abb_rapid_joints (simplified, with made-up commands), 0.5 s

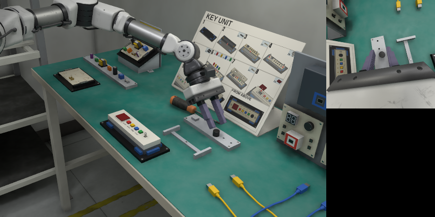R joints -27 89 103 91 65 41 40, 762 -316 56, 0 -66 -75, -100 0 0, 33. Torso joints 640. Base. Camera 101 -936 602, 52 70 -49, 81 -59 2
MoveAbsJ [-26.8,89.3,103.3,90.6,64.8,41.2,40.4], v10, fine, tool0;
g_MoveTo 32.6;
Set_torso [639.5];
Set_base [0.0,0.0,0.0];

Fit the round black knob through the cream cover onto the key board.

MoveAbsJ [-26.7,87.0,104.9,89.8,66.0,39.4,41.3], v60, fine, tool0;
g_MoveTo 11.6;
